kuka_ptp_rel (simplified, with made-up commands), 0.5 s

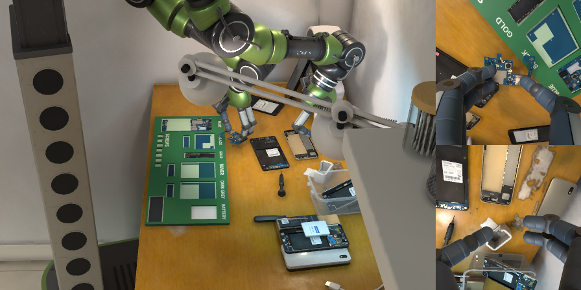R joints -10 21 54 2 -107 -1, 521 -132 90, 12 6 -99, 98 18 13, 36, tips 0 -27 130, 12 26 130, -12 26 131. L joints -45 9 62 -12 -109 -16, 339 -5 48, 2 0 -100, -48 88 -1, 32, tips 0 25 145, 12 -25 147, -12 -25 146. Torso joints 792. Base. Camera -116 -1398 1054, 23 78 -58, 96 -28 0

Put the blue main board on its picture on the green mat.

R: PTP_REL {A1 0.65, A2 -1.48, A3 1.31, A4 1.87, A5 0.19, A6 -0.72}
R: GRIP(36.6)
L: PTP_REL {A1 4.75, A2 -3.77, A3 4.71, A4 19.97, A5 -0.08, A6 29.80}
L: GRIP(17.5)
